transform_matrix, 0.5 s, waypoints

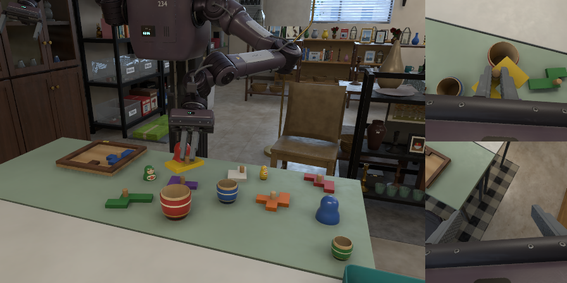R 302 -510 391, 64 22 -73, 54 -81 23, 110. L 578 336 128, 68 17 -72, 24 -97 -1, 13. Base. Camera 1236 663 446, -87 -34 -36, -37 93 0
right matrix: 0.546 0.537 0.644 0.302 0.539 -0.813 0.221 -0.510 0.642 0.226 -0.733 0.391; gripper: 0.110
left matrix: 0.698 0.235 0.676 0.578 0.161 -0.972 0.172 0.336 0.698 -0.011 -0.716 0.128; gripper: 0.013
base: 0.000 0.000 0.000

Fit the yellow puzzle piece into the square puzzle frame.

right matrix: 0.545 0.537 0.644 0.302 0.539 -0.813 0.221 -0.511 0.642 0.227 -0.732 0.391
left matrix: 0.694 -0.245 0.677 0.550 -0.180 -0.970 -0.166 0.142 0.697 -0.007 -0.717 0.128; gripper: 0.000
